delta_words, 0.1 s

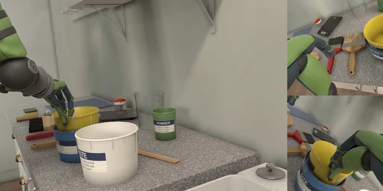R -242 192 839, 11 89 43, 21 -45 87, 1, tips 14 33 146, 22 48 144, 6 49 144. L -440 126 925, 0 100 0, -55 0 -84, 118, tips 15 27 141, 23 -110 144, 6 -110 144. Camera 331, -1 17 99, 100 8 0

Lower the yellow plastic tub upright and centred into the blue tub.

R down 17 tipaway 0 close 1t503521498i498488494m500492496 L right 0 tipaway 0
